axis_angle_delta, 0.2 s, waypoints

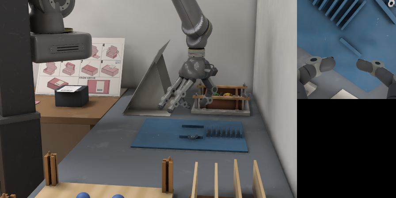R 493 -196 81, 0 0 -100, -100 6 0, 38, tips 0 -33 159, 30 124 157, 0 28 160, -30 125 157. Base. Camera -451 -1319 453, 54 81 -23, 83 -55 -1

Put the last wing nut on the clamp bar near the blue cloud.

position: -3.3 -3.7 -1.1; rotation: -0.05 0.01 -1.00 9.0; gripper: 4.1; thumb: 0.0 -0.1 -0.1; index: 0.0 0.1 0.0; middle: 0.0 0.0 -0.1; ring: 0.0 0.0 0.1
base: 0.0 0.0 0.0
